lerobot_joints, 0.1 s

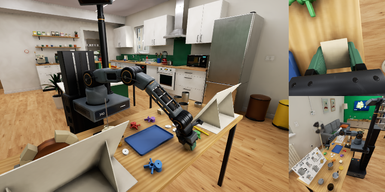R joints -8 75 53 31 48 89, 666 162 811, 8 40 -91, 98 -19 0, 45. Torso joints 554. Base. Camera 886 -448 1286, -62 71 -32, 75 66 0
{"j1.pos": -8.4, "j2.pos": 75.1, "j3.pos": 53.2, "j4.pos": 31.1, "j5.pos": 47.6, "j6.pos": 88.9, "grip.pos": 47, "t1.pos": 553.9, "forward.pos": 0.0, "left.pos": 0.0, "turn_left.pos": 0.0}

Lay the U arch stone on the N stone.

{"j1.pos": -7.8, "j2.pos": 68.9, "j3.pos": 59.8, "j4.pos": 30.6, "j5.pos": 47.7, "j6.pos": 85.2, "grip.pos": 35, "t1.pos": 554.1, "forward.pos": 0.1, "left.pos": 0.0, "turn_left.pos": 0.0}
